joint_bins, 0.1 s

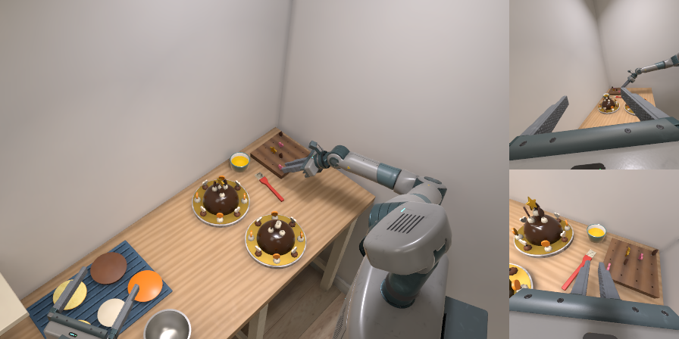R joints -33 52 28 96 -115 35 -9, 474 -704 997, 75 -8 -66, -11 -99 -1, 20. L joints 44 28 -13 86 -68 78 -59, 684 133 1337, 11 -99 -7, -99 -10 -8, 128. Torso joints 932. Base. Camera 207 482 2342, 21 -63 -75, -93 -37 5

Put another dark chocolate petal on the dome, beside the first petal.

139 127 126 117 119 129 135 41 128 128 128 128 128 128 128 255 128 128 128 128
